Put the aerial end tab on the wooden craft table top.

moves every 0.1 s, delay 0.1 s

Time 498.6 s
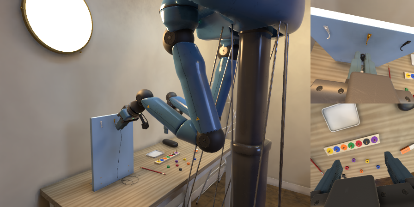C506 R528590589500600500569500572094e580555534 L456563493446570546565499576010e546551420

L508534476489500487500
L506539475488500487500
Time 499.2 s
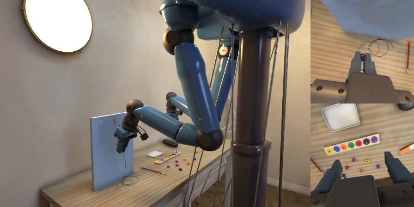C506 R528590589500600500569500572094e580555534 L459589477471592525564499577010e546553427

L500546479489500488500
L499546481489500488500
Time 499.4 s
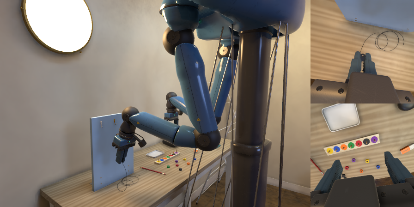C506 R528590589500600500569500572094e580555534 L459600472480596518564499577010e543554430

L499546482489500487500
L498545484490500488500
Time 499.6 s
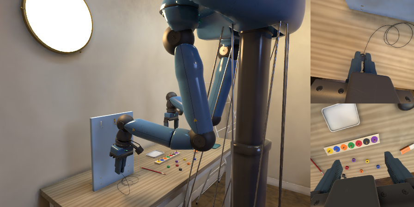C506 R528590589500600500569500572094e580555534 L459610468490599509564499577010e539555432

L497543486491500489500
L497537489494500493500
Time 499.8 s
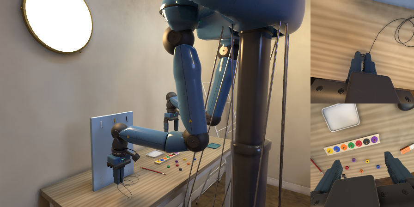C506 R528590589500600500569500572094e580555534 L458620465498600502564499577010e534556435

L497530492
L498522495
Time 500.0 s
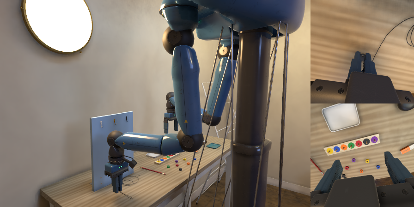C506 R528590589500600500569500572094e580555534 L458627463501600500564499577010e531557436

L499515497
L500508499
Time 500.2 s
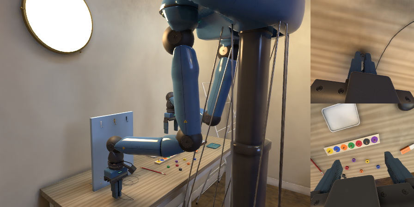C506 R528590589500600500569500572094e580555534 L457631463500600500564500577010e531557436

L500504500
hold
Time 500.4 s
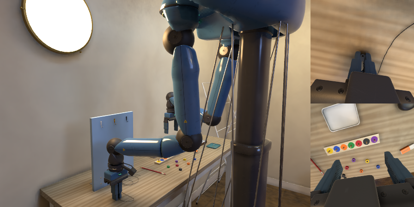C506 R528590589500600500569500572094e580555534 L457632463500600500564500577010e531557436

hold
hold
L500500500
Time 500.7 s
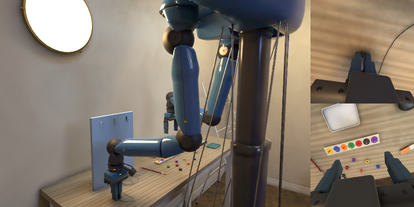C506 R528590589500600500569500572094e580555534 L457632463500600500564500577010e531557436

L500500500500500500519
hold
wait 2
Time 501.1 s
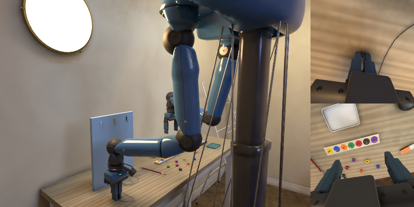C506 R528590589500600500569500572094e580555534 L457632463500600500564500577018e531557436

hold
hold
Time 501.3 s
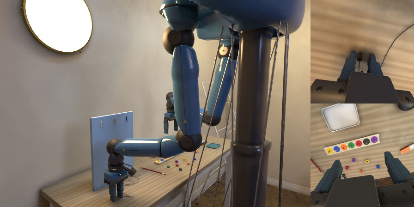C506 R528590589500600500569500572094e580555534 L457632463500600500564500577029e531557436

L500499500
L500493500
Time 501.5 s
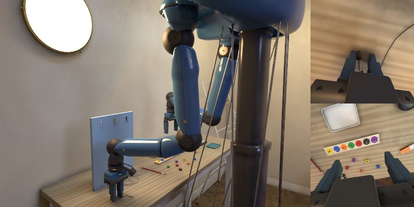C506 R528590589500600500569500572094e580555534 L457632463500600500564500577029e531557436

L500486500
L501477500
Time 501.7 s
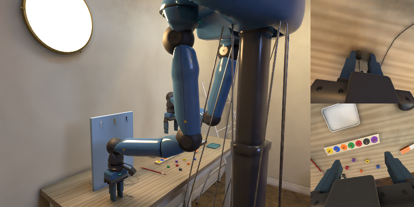C506 R528590589500600500569500572094e580555534 L457630463500600500564500577029e531557436

L501467499500500500537
L502460498
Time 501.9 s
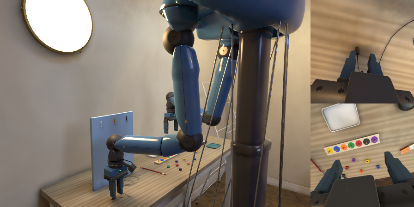C506 R528590589500600500569500572094e580555534 L457624463500600500564500577029e532556436

L504458497
L506463495
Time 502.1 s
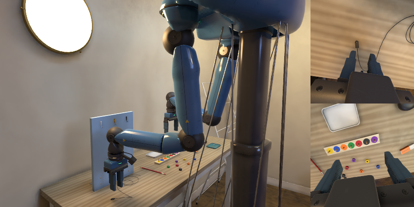C506 R528590589500600500569500572094e580555534 L458615462500600500564500577031e534556435

L506471495
L504484497
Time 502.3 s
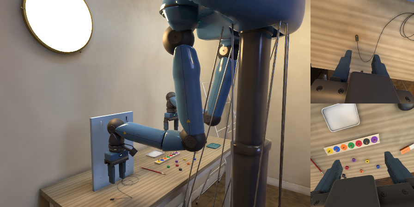C506 R528590589500600500569500572094e580555534 L459607461500600500564500577060e535556435

hold
hold
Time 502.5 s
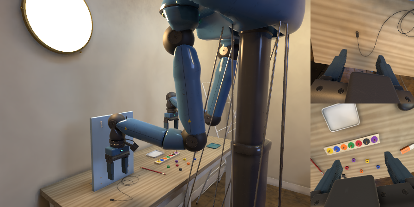C506 R528590589500600500569500572094e580555534 L460605461500600500564500577066e535556435

hold
hold
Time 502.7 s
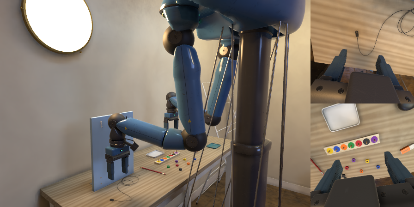C506 R528590589500600500569500572094e580555534 L460605461500600500564500577066e535556435

hold
hold
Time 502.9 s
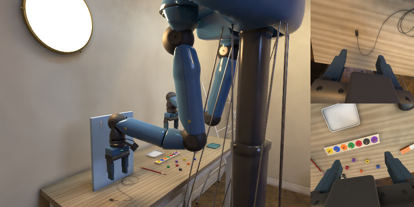C506 R528590589500600500569500572094e580555534 L460605461500600500564500577066e535556435

hold
hold
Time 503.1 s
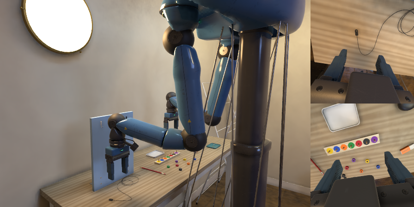C506 R528590589500600500569500572094e580555534 L460605461500600500564500577066e535556435

hold
hold
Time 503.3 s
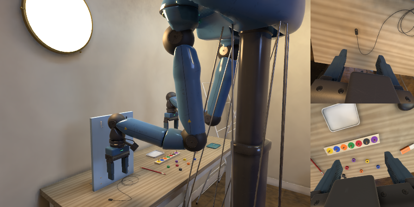C506 R528590589500600500569500572094e580555534 L460605461500600500564500577066e535556435

hold
hold
